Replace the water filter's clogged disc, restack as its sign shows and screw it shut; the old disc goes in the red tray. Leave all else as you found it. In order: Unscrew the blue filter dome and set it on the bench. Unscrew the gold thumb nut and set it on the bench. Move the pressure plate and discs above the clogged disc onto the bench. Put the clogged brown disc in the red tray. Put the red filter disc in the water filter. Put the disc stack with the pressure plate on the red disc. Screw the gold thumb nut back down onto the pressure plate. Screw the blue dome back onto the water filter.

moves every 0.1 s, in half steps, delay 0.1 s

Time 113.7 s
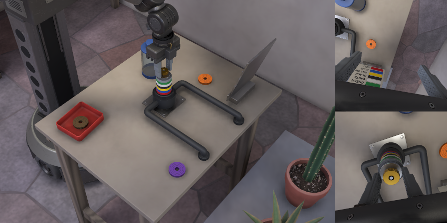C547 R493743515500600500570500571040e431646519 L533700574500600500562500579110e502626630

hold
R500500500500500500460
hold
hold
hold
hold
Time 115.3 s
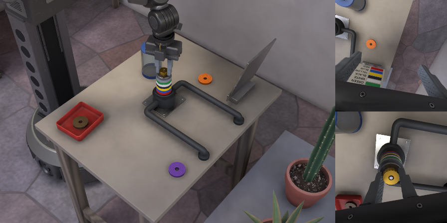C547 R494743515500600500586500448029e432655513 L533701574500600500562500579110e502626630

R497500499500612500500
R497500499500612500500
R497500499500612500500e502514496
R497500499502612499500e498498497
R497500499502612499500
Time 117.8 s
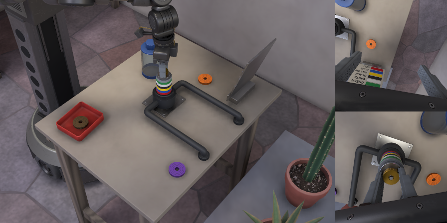C547 R493743515500600500529500596029e433660511 L533701574500600500562500579110e502626630

R500498500500566500500
R499498498500566500500
R499498498500564500500e501508497
R499498498500564500500
R499500498500556500500
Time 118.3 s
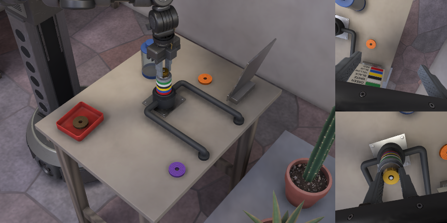C547 R493743515500600500578500563029e433662510 L533701574500600500562500579110e502626630

R498500501500532500500
R500500500500500500500
hold
hold
hold
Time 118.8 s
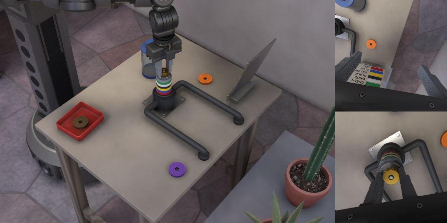C547 R493743515500600500583500555028e433663510 L533700574500600500562500579110e502626630

hold
R498500501500498500522
hold
hold
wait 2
R500490500
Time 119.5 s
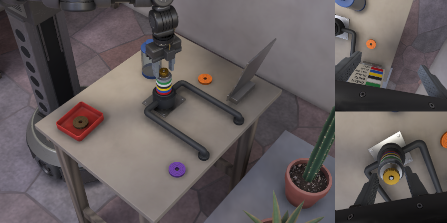C547 R493743515500600500583500556050e433663510 L533700574500600500562500579110e502626630

R500474500e496472508
R499458506500480500500e490456510
R494450516500448500500e489450512
R490456531500418500500e489450512
R486472543500400500500e488456511
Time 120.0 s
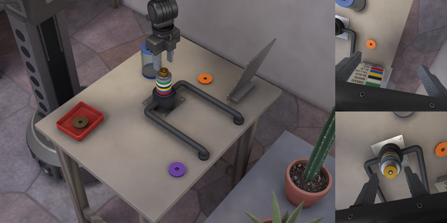C547 R492734518500600500560500580050e431653513 L533700574500600500562500579110e502626630

R484486547500394500500e488460511
R484494545500392500500e492472510
R487498545500392500500
R487502545500390500500
R486504543500392500500
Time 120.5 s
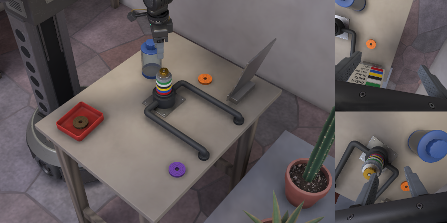C547 R489732530500600500464500593050e429645516 L533700574500600500562500579110e502626630

R485504542500392500500e496472522
R486504543500390500500e498470528
R487506541500392500500e499474530
R486508543500392500500
R485510546500392500500
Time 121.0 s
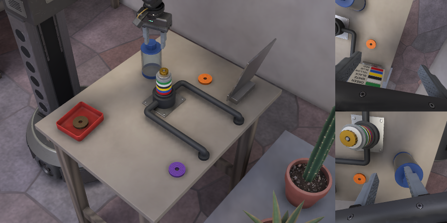C547 R485734542500600500402500520050e428638523 L533701574500600500562500579110e502626630

R484510547500396500500e505496518
R484510547500404500500e507500514
R488512542500420500500
R489508534500442500500
R493506522500468500500e505504507
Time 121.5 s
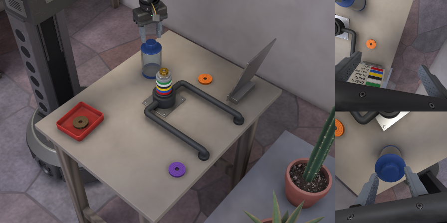C547 R481737553500600500417500444050e429636528 L533700574500600500562500579110e502626630

R497502509500488500500
hold
hold
R499502498500500500508
R500510500
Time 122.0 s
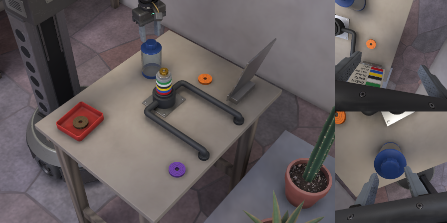C547 R481737554500600500420500440050e430637528 L533700574500600500562500579110e502626630

R503522501
R503530501501502502500e513530491
R502534499e515538483
R499532498
R500522500
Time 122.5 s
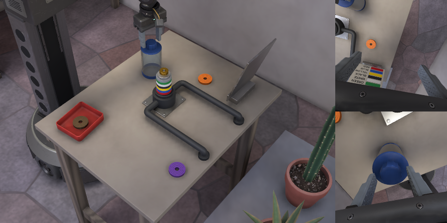C547 R481744554499600500420500440058e433644526 L533701574500600500562500579110e502626630

R498512501
hold
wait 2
R500498500499500498460
R500498500499500498460
R500500500500500500460
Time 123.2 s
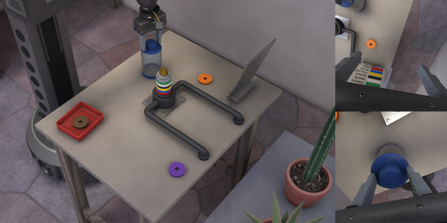C547 R481746554500600500420500440057e433645526 L533701574500600500562500579110e502626630

R500500500500500500460
R500500500500500500461
hold
R499498498
R497482499500494500500
R500462500500482500500
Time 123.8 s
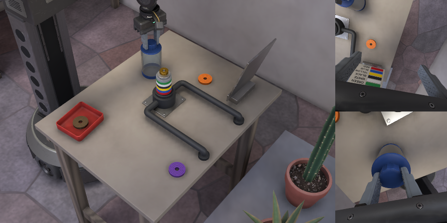C547 R481746554500600500420500440039e433644526 L533701574500600500562500579110e502626630

R501434497500452500500
R501412494500424500500
R502402492500402500500
R503408486500392500500
R507412478500384500500
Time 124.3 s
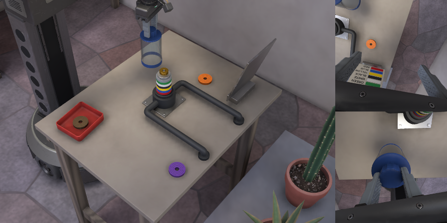C547 R482726553500600500470500405039e424628531 L533700574500600500562500579110e502626630

R508418473500384500500
R510426464500384500500
R514434457500384500500
R516444448500388500500
R517454440500390500500e491492504
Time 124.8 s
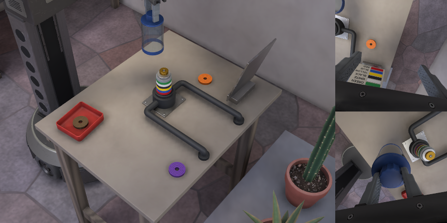C547 R484706544500600500568500427039e417617538 L533700574500600500562500579110e502626630

R520468430500390500500e500504490
R524482421500390500500e510516483
R525496415499396498500e519526475
R525508415499402498500e525538466
R520514430500424500500e527540469
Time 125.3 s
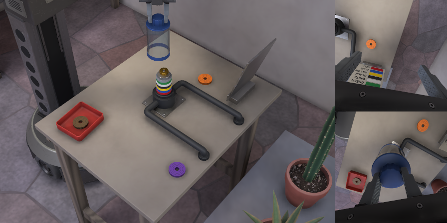C547 R490700524500600500599500516039e420622532 L533701574500600500562500579110e502626630

R515516451500448500500e524534479
R508510473500474500500e514520488
R502502492497490499500e505508497
hold
R499498503500500500500
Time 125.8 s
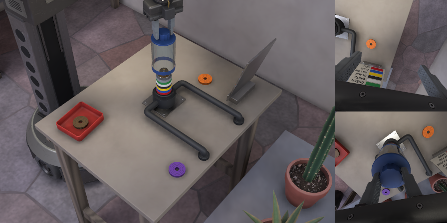C547 R493703514500600500588500547039e423627529 L533701574500600500562500579110e502626630

hold
hold
R500514500
R499532503500498500500
R498548501500488500500
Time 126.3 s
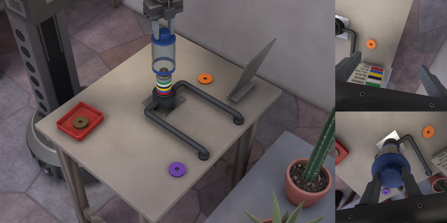C547 R493705514500600500588500547039e424629528 L533701574500600500562500579110e502626630

R500558500500480500500
R500562500500476500500
R500562500500474500500
R498558501500474500500
R498552501500476500500
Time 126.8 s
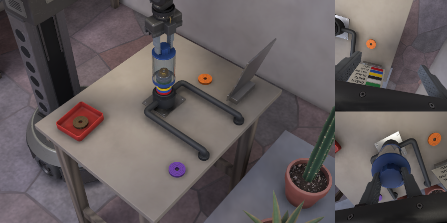C547 R493721515500600500577500564039e427634525 L533701574500600500562500579110e502626630

R500538500500484500500
R498528501500492500500
R498520501
R500516500
R500508500
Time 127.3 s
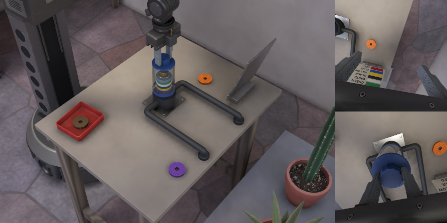C547 R493731515500600500570500571039e429638523 L533700574500600500562500579110e502626630

hold
R497500499
hold
R499500498500506500500
R499500498500532500500
R499502498502564499500
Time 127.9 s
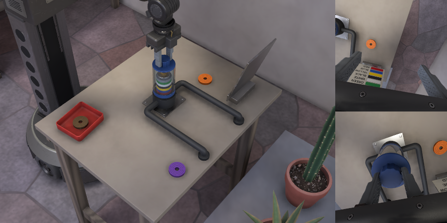C547 R493731515500600500577500564039e429639523 L533700574500600500562500579110e502626630

R499502498502592499500
R499502498499606498500e503530469
R499502498499614498500e507544464
R499502498502616499500
R499502498502618499500
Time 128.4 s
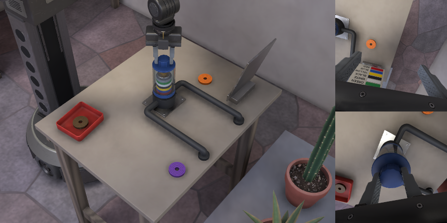C547 R493731515499600500597500475039e430646517 L533701574500600500562500579110e502626630

R499502498501618497500
R499502498501616497500
R499502498499616498500e502516489
R498502497499616498500e500508493
R498502497499616498500e499502496
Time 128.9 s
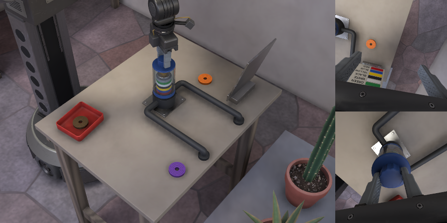C547 R493732515500600500524500403039e431651514 L533701574500600500562500579110e502626630

R498502497500616500500e498498497
R498502497500616500500e501502497
R498502497500616500500e501504497
R498502497500616500500e499502498
R498502497500618500500e499498498
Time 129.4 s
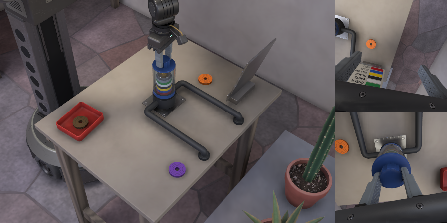C547 R493732515500600500426500432039e431652514 L533701574500600500562500579110e502626630

R498502497500616500500e499498498
R498502497500618500500e499498498
R496502498500616500500e500498500
R496502498500616500500e499500498
R496502498500616500500e501504497
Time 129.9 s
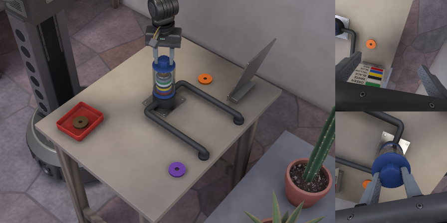C547 R493732515500600500405500532039e431651514 L533701574500600500562500579110e502626630

R496500498500616500500e502504499
R496500498500616500500e500498500
R497500499500616500500e500498500
R497500499500616500500e500498500
R497500499500618500500e500500500
